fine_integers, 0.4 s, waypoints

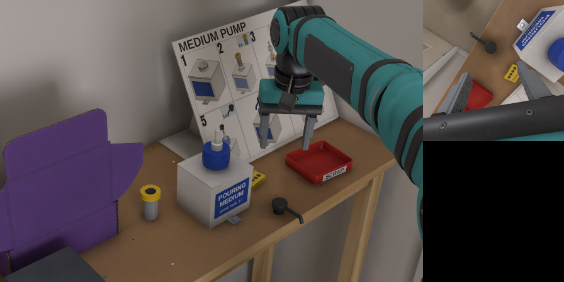R 521 -374 967, 1 0 -100, 78 62 1, 68. Camera 20 561 1639, 49 -68 -54, -79 -61 5
52111,-37412,96685,13607,28264,55,6828

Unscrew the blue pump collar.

56295,-34751,101510,24904,19231,-24,6828
